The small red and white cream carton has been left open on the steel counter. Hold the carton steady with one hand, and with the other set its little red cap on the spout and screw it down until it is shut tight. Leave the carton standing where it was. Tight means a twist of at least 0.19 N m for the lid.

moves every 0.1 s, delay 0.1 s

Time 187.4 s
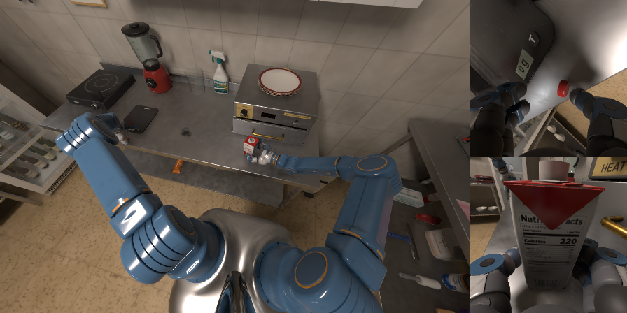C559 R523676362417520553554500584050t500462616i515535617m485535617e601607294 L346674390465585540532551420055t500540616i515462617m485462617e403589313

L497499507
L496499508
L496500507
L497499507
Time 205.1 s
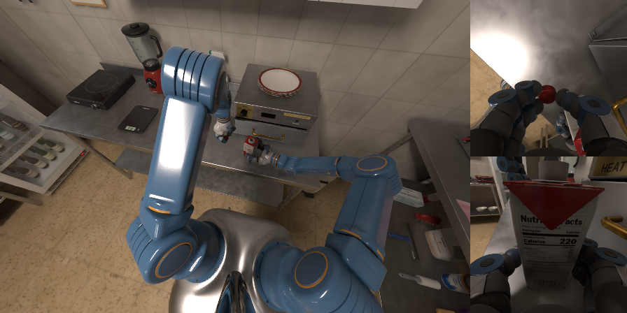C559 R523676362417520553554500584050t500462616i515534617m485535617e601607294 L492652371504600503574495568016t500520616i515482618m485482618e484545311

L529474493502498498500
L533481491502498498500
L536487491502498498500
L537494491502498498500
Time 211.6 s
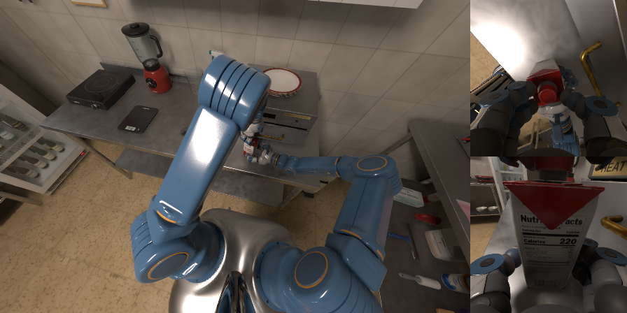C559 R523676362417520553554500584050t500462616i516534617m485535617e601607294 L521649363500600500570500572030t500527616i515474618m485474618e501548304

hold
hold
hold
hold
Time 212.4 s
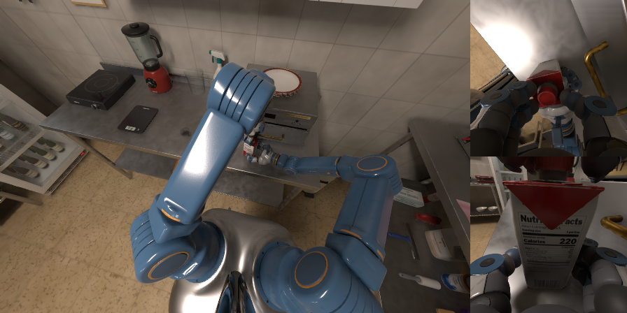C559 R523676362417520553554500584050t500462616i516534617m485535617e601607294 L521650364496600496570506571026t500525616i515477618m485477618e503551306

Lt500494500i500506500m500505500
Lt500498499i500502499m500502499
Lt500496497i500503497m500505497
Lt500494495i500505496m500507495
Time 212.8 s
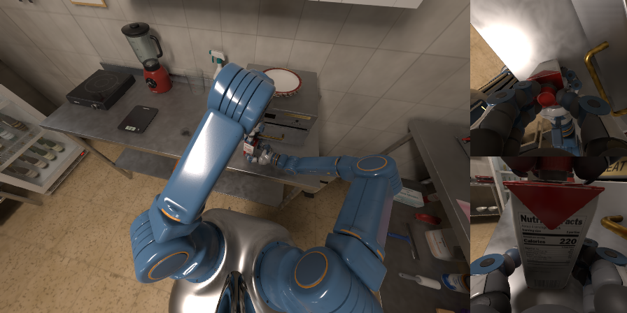C559 R523676362417520553554500584050t500462616i516534617m485535617e601607294 L521650364496600496570506571018t500521617i515481618m485480619e503552306

Lt500496497i500503498m500505497
Lt500495497m501505497
Lt500494497i499504498m501506497
hold
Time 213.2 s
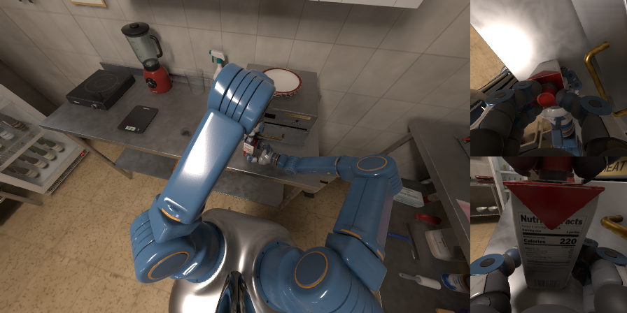C559 R523676362417520553554500584050t500462616i516534617m485535617e601607293 L521650364496600496570506571017t500521615i516482616m484481617e503552306

Ri499493498
hold
L500498499500501500500
L500499499500506500500i499503499m502507497
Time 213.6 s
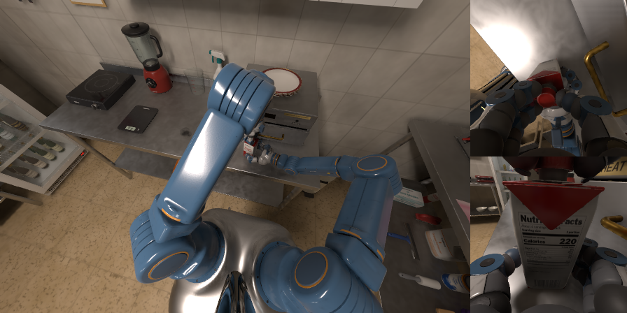C559 R523676362417520553554500584050t500462616i515534617m485535617e601607293 L521650364496600496570506571016t500520614i516482616m484481617e503552306

L500500499500514500500
L500500499500524500500
L500500499500533500500
L500500498500542500500t500494497i498504498m503507497
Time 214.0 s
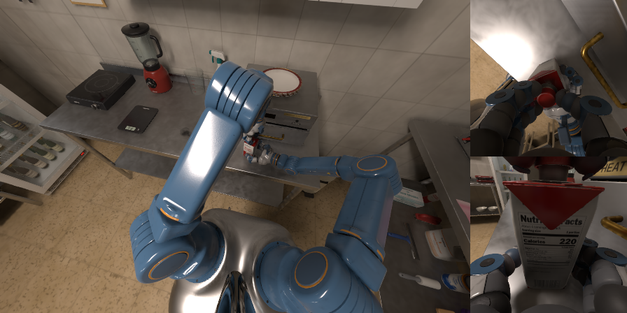C559 R523676362417520553554500584050t500462616i515534617m485535617e601607293 L521650364495600497583506555016t500520614i516482616m484481617e502551306

L500500498500547500500t500492496i498505497m503508496
L500500498500549500500i498506497m503509495
L499500498500549500500t500491495m503510495
L499500498500549500500
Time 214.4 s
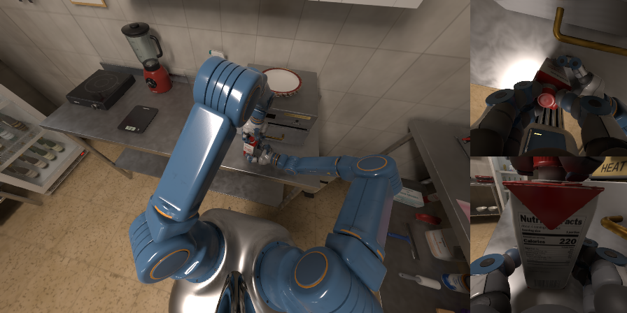C559 R523676362417520553554500584050t500462616i515534617m485535617e601607293 L521650363494600501598506481015t500520614i516483616m484482617e495548308

L499499499500549500500
L499500499500549500500
L499500499500549500500
L498500498499549500500
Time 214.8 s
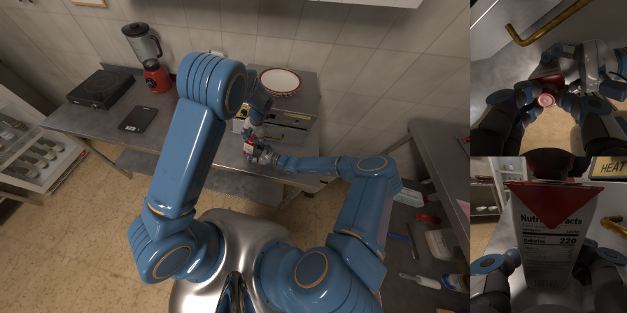C559 R523676362417520553554500584050t500462616i515534617m485535617e601607294 L521650363496600505566506425015t500520614i516483616m484482617e490547310

L498499499500549500500
L498499500500550500500
L498499500500550500500
L498499500500549500500
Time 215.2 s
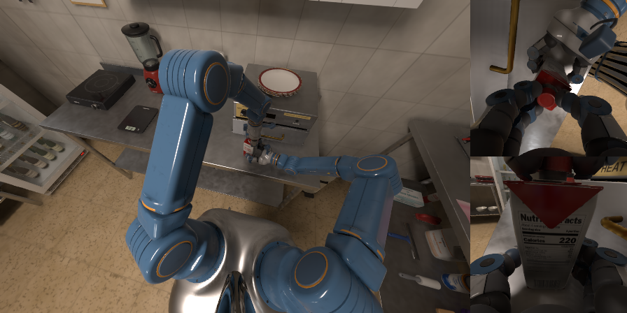C559 R523676362417520553554500584050t500462616i515534617m485535617e601607294 L520651362500600506488506401015t500520614i516483616m484482617e480547315

L499499500500549500500
L499499500499549500500i497506498m504510495
L499499501499549500500e479510512
L499499501500550500500
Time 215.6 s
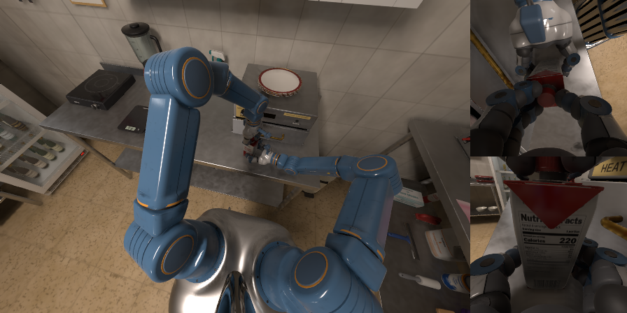C559 R523676362417520553554500584050t500462616i515534617m485534617e601607293 L520651362504600504431506428015t500520614i516483616m484482617e474549318

L499499501500550500500
L499499501500549500500
L500499501500549500500
L500499501500549500500i496506497m505510495
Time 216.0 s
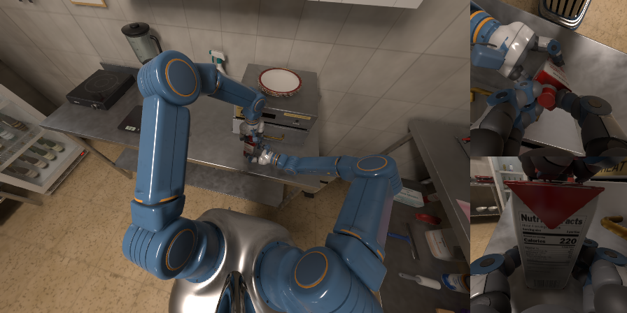C559 R523676362417520553554500584050t500462616i515534617m485534617e601607293 L520651363506600500400506495015t500520614i515483616m484482617e466554322

L500499501500550500500
L501499501500550500500
L501499501500549500500
L501499501500544500500
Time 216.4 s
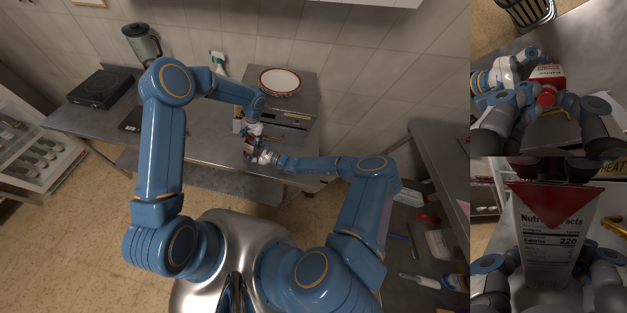C559 R523676362417520553554500584050t500462616i515534617m485535617e601607293 L520651364504600496424506564015t500520614i515483616m484482617e463559326

L501499500500538500500
L501499500500533500500t500493496i496504497m506508495
L501499500501528500500t500494498i496503498m506507496
L501499500501523500500t500495498
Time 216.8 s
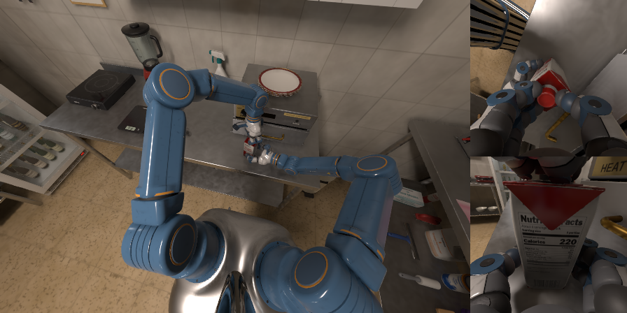C559 R523676362417520553554500584050t500462616i515534617m485535617e601607293 L520651364501600494478506597015t500520614i515483616m484482617e461564328

L500499499500519500500
L500499499500511500500t500494497
hold
L500499500
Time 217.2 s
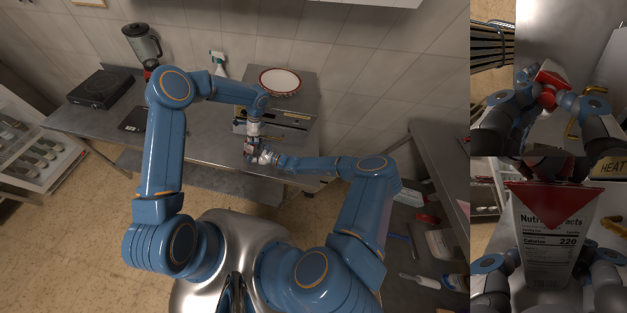C559 R523676362417520553554500584050t500462616i515534617m485535617e601607293 L521651364500600494500506600016t500520615i515482616m484482617e461565329

hold
hold
hold
hold
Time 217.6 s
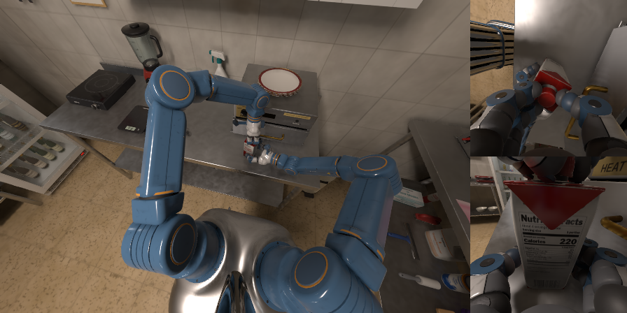C559 R523676362417520553554500584050t500462616i515534617m485535617e601607293 L521651364500600494500506600016t500520615i515482616m484482617e461565329

L500498500
hold
hold
L500499500500509500500
L500499499500517500500
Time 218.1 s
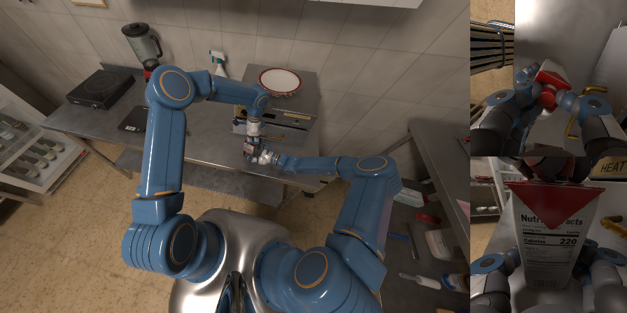C559 R523676362417520553554500584050t500462616i515534617m485535617e601607293 L521651364500600494500506600016t500520615i515482616m484482617e461565329

L501498499500520500500
L501498499500520500500
L501499500500520500500e497507503
L500499499500520499500
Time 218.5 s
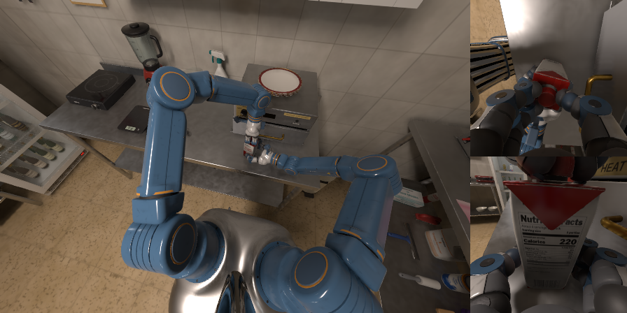C559 R523676362417520553554500584050t500462616i515534617m485535617e601607293 L521651364498600495528506596016t500520615i515482616m484482617e461566329

L500498499500520499500
L501498499500519500500
L501498500500512500500
hold
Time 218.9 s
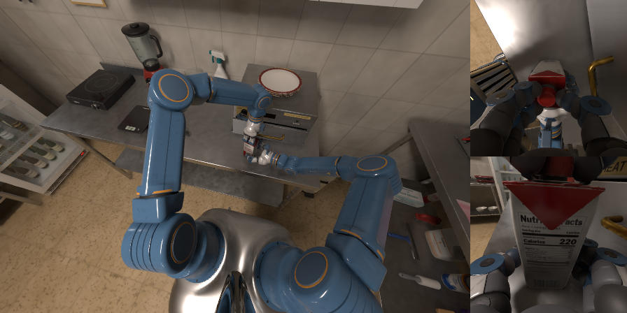C559 R523676362417520553554500584050t500462616i515534617m485535617e601607293 L521651364497600495557506582016t500520615i515482616m484482617e460568330

Lt500493497m507507496
Lt500492496i497505498m507508495
Lt500491495m507509495
Lt500490494i497506497m507510494
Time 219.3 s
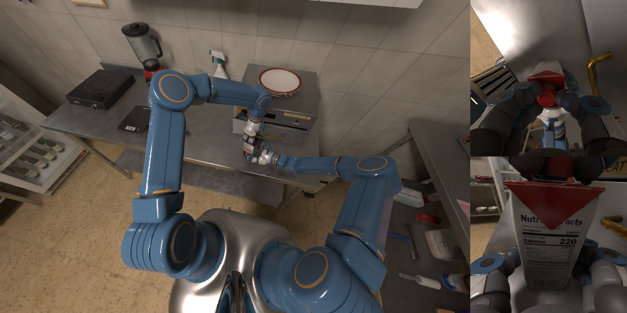C559 R523676362418520553554500584050t500462616i515534617m485535617e601607293 L521651364497600495558506582016t500520615i515482616m484482617e460568331

Ri501493498 L500498499
hold
L500497499t500491495
hold
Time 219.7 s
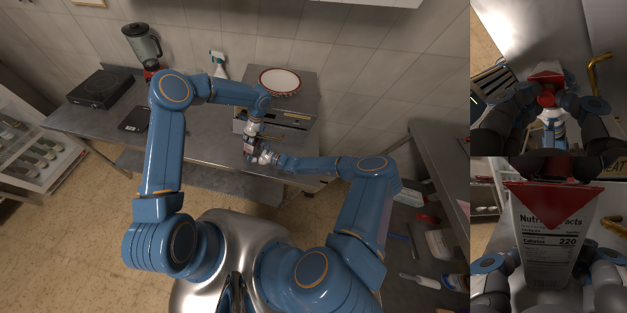C559 R523676362418520553554500584050t500462616i516534617m485535617e601607293 L521651364497600495557506582015t500520614i515482616m484482617e460568330

hold
Lt500493497i498505498m502508496
Lt500498499i499502499m502503499
Lt500501500i500499500m500499500
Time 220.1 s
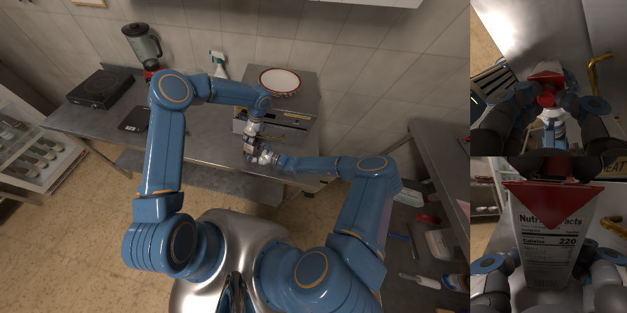C559 R523676362417520553554500584050t500462616i516534617m485535617e601607293 L521651364497600495557506582015t500520615i515482616m484482617e460568330

Lt500501500
Lt500502500i500498500m501498500
Lt500502500i499498500m501498500
Lt500504500i499496500m501496500
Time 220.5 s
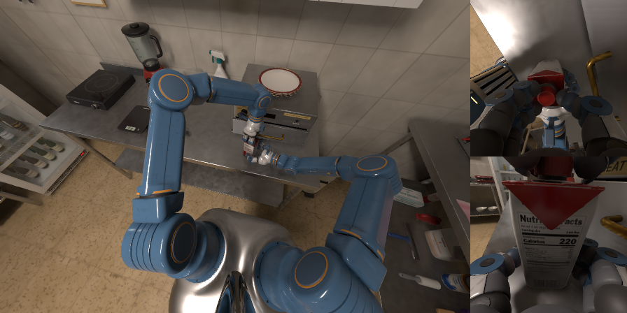C559 R523676362417520553554500584050t500462616i516534617m485535617e601607293 L521650364497600495558505582019t500522615i516480617m483480617e460568330

Li499496499
Lt500501500i500497500
Lt500501500i500497500m500497500
Lt500502500
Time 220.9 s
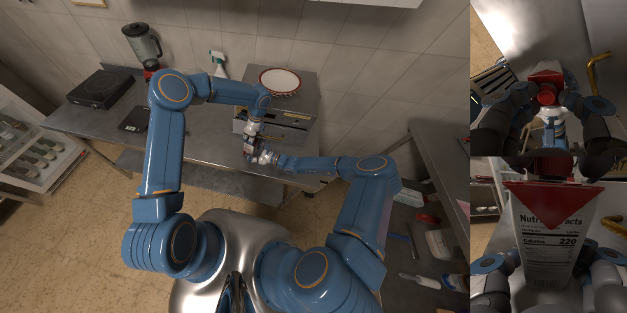C559 R523676362417520553554500584050t500462616i516534617m485535617e601607294 L521650364497600495558506582025t500525615i515477616m484477617e460568330

Li500498501
L500499499500499500500t500502501
L500499499500493500500m501499500
L499499500500486500500
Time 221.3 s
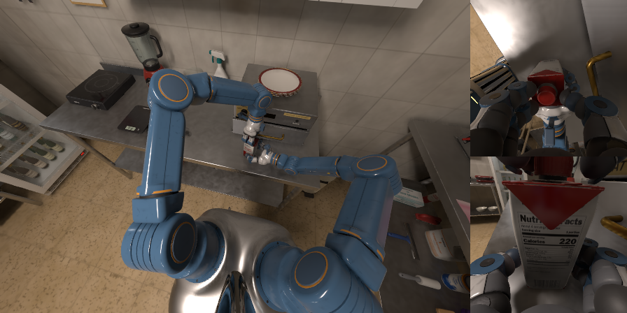C559 R523676362417520553554500584050t500462616i516534617m485535617e601607293 L521650364497600495556506583029t500527615i515475617m484475617e460568330

L499500500500476500500
L499500500500467500500
L499499500500459500500
L499499499500453500500
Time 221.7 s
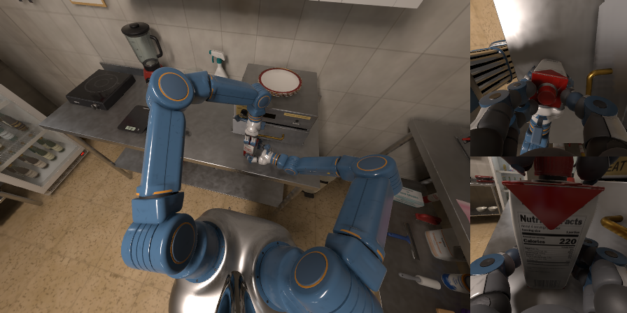C559 R523676362417520553554500584050t500462616i516534617m485535617e601607293 L521650364499600494526506596030t500527616i515475617m485474617e460566330

L498500499500451500500
L498500499500450500500
L499499499500450500500
L499499499500451500500
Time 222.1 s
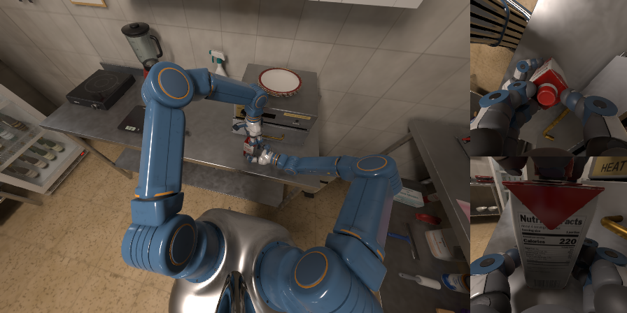C559 R523676362417520553554500584050t500462616i516534617m485535617e601607294 L520650364503600495455506589030t500527616i515475617m485474617e461561327

L499500498500451500500
L499500498500450500500e505490494
L499499498500450500500
Ri499493498 L499499498500451500500
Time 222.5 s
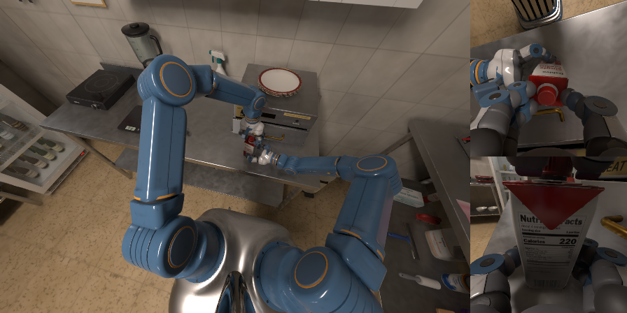C559 R523676362417520553554500584050t500462616i516534617m485535617e601607294 L520650363506600499403506525030t500527616i515475617m485474617e464555323

L501500498500451500500
L501499499500450500500
L501500498500450500500
L500500498500451500500
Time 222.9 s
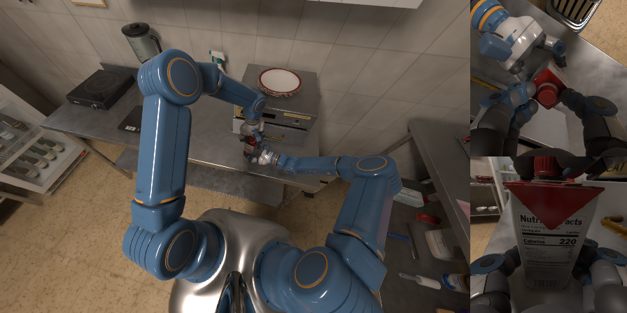C559 R523676362417520553554500584050t500462616i515534617m485535617e601607294 L520650363505600503408506461030t500527616i515475617m485474617e469551320

L501499499500451500500
L501499499500452500500
L501500499500457500500
L501500499500465500500t500497500i500503500m500503500
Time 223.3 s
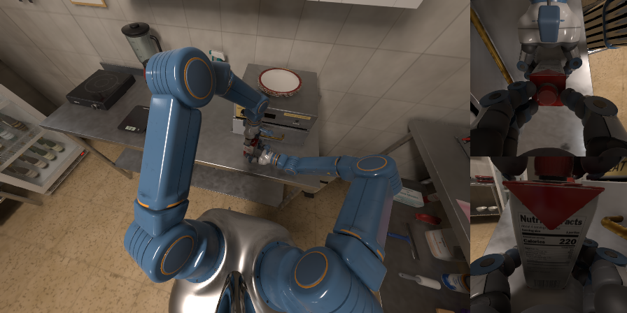C559 R523676362417520553554500584050t500462616i515534617m485535617e601607294 L520650362502600505466506406030t500527616i515475617m485474617e478548315

L501500500500475500500t500495500i500505500m500505500
L500500500500484500500t500494500
L500500500500492500500t500494500i500505500m500505500
Lt500495500i500505500m500505500
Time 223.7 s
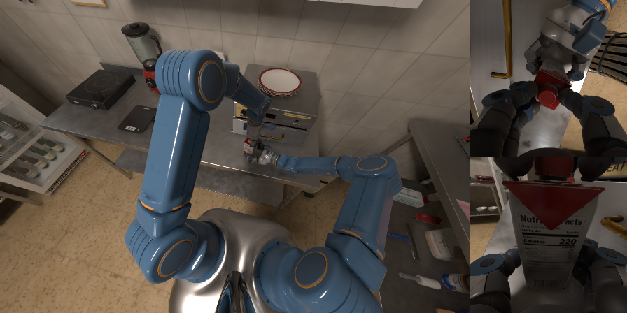C559 R523676362417520553554500584050t500462616i515534617m485535617e601607294 L521650362500600506498506400024t500524616i515478618m485477617e481547314

Lt500498499i500501499m500501499
L500500499500502500500t500495497i500504498m500504498
L500500499500510500500t500490494i500507496m500507496
L499499500500519500500t500489493i500509495m500508495
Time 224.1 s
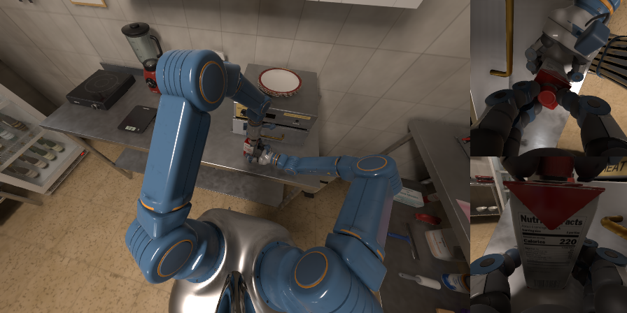C559 R523676362417520553554500584050t500462616i515534617m485535617e601607294 L521651362500600505497505400018t500521616i515480617m485480617e481547314

L499499500500522500500t500489494i500509495m501508496
L499499500500523500500i499509495m502508496
L499499500500523500500i499508496m504508496
L499498500500523500500i498507497m506508496
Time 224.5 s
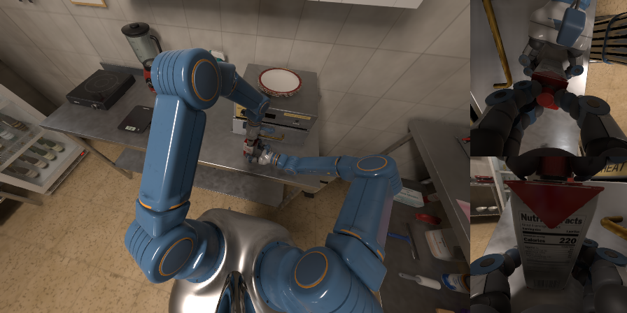C559 R523676362417520553554500584050t500462616i515534617m485534616e601607294 L520651362502600505464505407013t500518614i516483615m481482616e477548316

L499499501500523500500
L499499501500523500500i497506498m509507497
L499499500500523499500
L500499500500522499500i497507496m510506497
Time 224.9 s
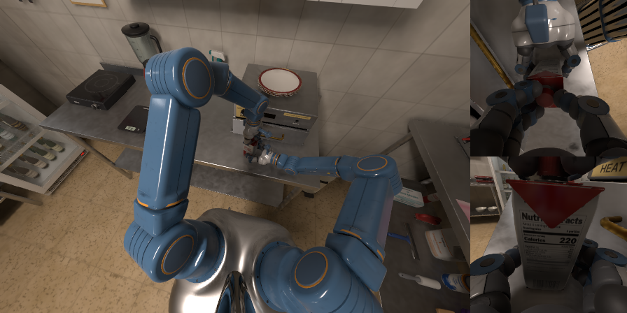C559 R523676362418520553554500584050t500462616i515535616m484534616e601607293 L520651362503600504438505422012t500517614i516483616m480483615e474549318

L500499500500514500500i496509495m511506497
hold
hold
Li494511495m512504498
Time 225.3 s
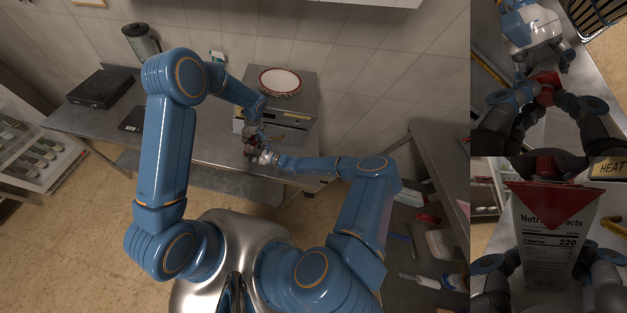C559 R523676362418520553554500584050t500462616i515534616m484534616e601607293 L520651362504600503423506436011t500517614i516481617m481485615e472550319

hold
L500500500
Li493511494m513504497
Ri501493498
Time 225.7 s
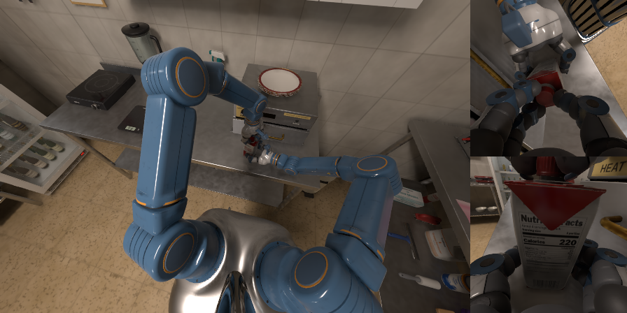C559 R523676362418520553554500584050t500462616i515534616m484534616e601607293 L520651363504600503424506436012t500517614i516481617m481485616e472550319

hold
Lt499492496i492510494m514504497
hold
L500500501500504500500
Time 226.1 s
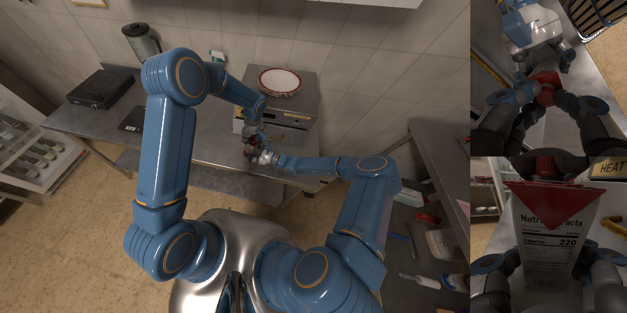C559 R523676362418520553554500584050t500462616i515534616m484534616e601607293 L520651363504600503424506436012t500517614i516482617m481485615e472550319

L500500501500511500500
L500500501500516500500t499492496i491510494
L500500501500518500500t499492496m514503497
L500501500501514500500t499492496i491511493
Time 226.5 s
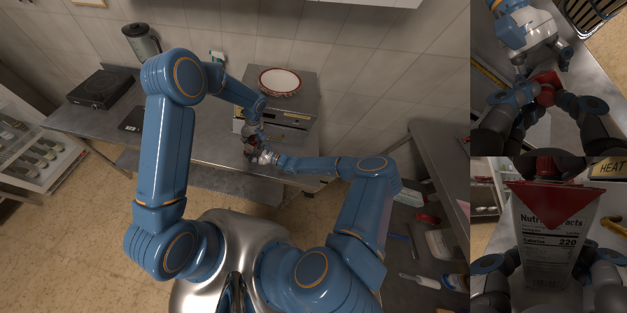C559 R523676362418520553554500584050t500462616i515534616m484534616e601607294 L520651363505600503416506447012t500518614i515481617m481485615e471551320

L500501500501507500500t499492496m514503498
Lt499492496i493512493m514502498
hold
hold
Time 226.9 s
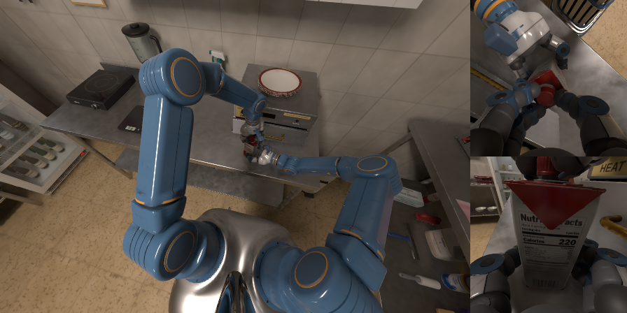C559 R523676362418520553554500584050t500462616i515535616m484534616e601607293 L520650363505600503410506458012t500518615i514480617m481485615e470551320

hold
L500502500
hold
L500502500499502500500t499491495i493513492
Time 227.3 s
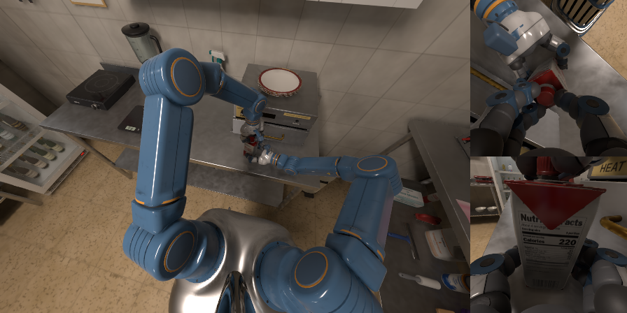C559 R523676362418520553554500584050t500462616i515535616m484534616e601607293 L520651363505600503410506458012t500518615i514480617m481485615e470551320

L500502500499507500500
L500502500500513500500t499491495
L499502500500517500500t499491495
L500502500500516500500t499491496i492514492
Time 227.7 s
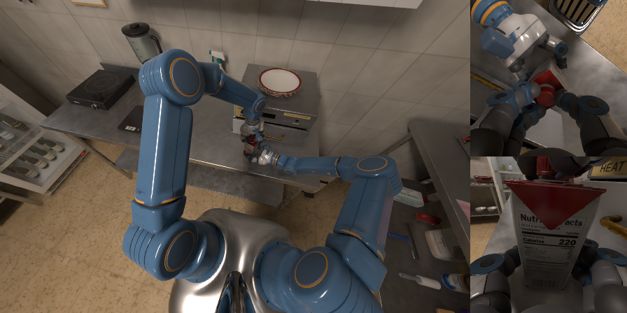C559 R523676362418520553554500584050t500462616i515535616m484534616e601607293 L520651363505600502405506469012t500518615i514480617m481486614e468552321

L500502500500510500500t499491495i492515491
Lt499491495i493516491m514500500
Lt499490495i493514492m514499500
Lt498490495
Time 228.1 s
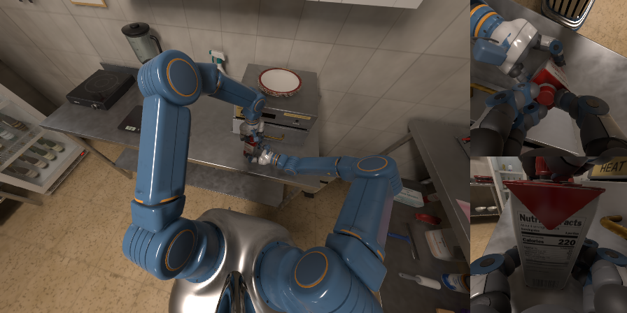C559 R523676362418520553554500584050t500462616i515534616m484534616e601607293 L520651363506600502402506480012t500518615i513479617m481487614e468553322

Lt499493497i498511495m509499501
L500501500t500498499i498504498m502500500
Lt500501500i499500500m500499500
Lt500501500i499499500m500498500
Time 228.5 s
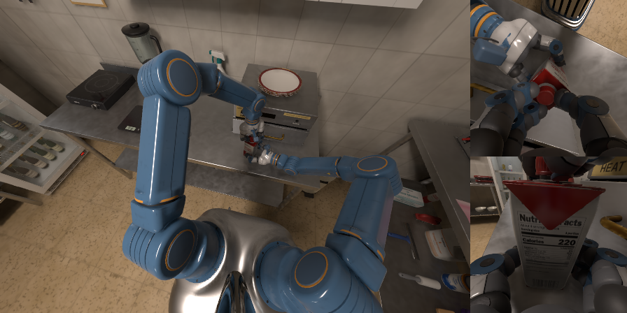C559 R523676362418520553554500584050t500462616i515534616m484534616e601607293 L520651363506600501402506480013t500518615i514479618m481487614e468553322

Ri502493499m501494499 L500501499t500502500i500499500
Lt500502500i500498500m501496501
Lt500506500i500494500m502491502
Lt500510500i501491500m503485503
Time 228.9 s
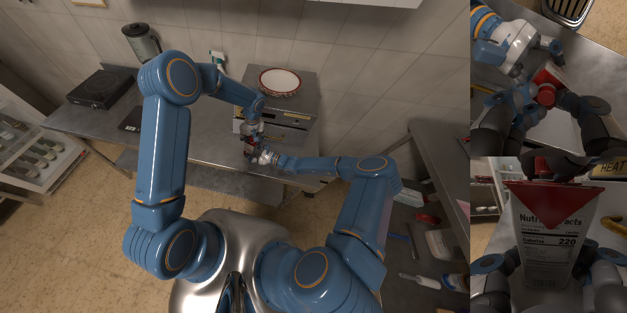C559 R523676362418520553554500584050t500462616i516534616m485534616e601607293 L520651363506600501402506481017t500521615i513477618m480486614e468553322

Lt500511500i501494500m504487503
Lt500507500i502498500m503491502
Lt500502500
hold
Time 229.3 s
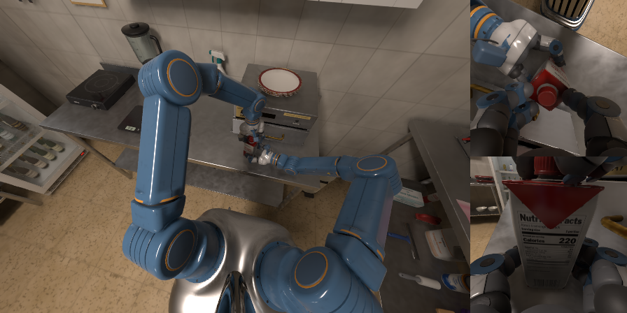C559 R523676362417520553554500584050t500462616i516535617m485535617e601607293 L520651363506600501402506481036t500531616i514471618m484474617e468553321

Rt500507499i500495499m500494499 L500499500
Rt500502500i500498500m500498500 L500498500
R500498499t500499500i500501500m500501500 L500495499
Rt500499500i500501500m500501500 L499489499
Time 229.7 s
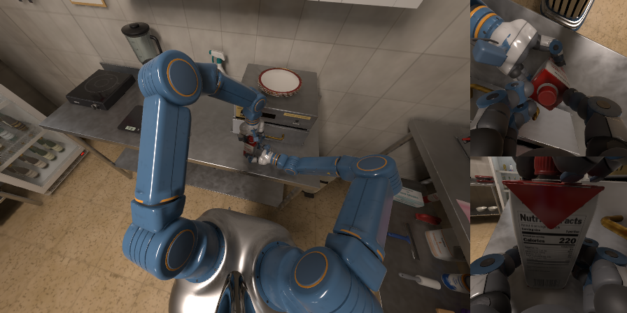C559 R523676362417520553554500584051t500462616i516535617m485535617e601607293 L520651363506600501402506481036t500530616i515472618m484472617e468553321

Rt500498500i500502500m500502500 L499482498
R500499500t500498500i500502500m500502500 L498474494501499499500
R501499499t500494500i500506500m500506500 L496469491504496498500t500503500i500497499m501496500
R508499494t500488499i500512500m500512500 L494471489507493496500t500509500i500491499m501491500
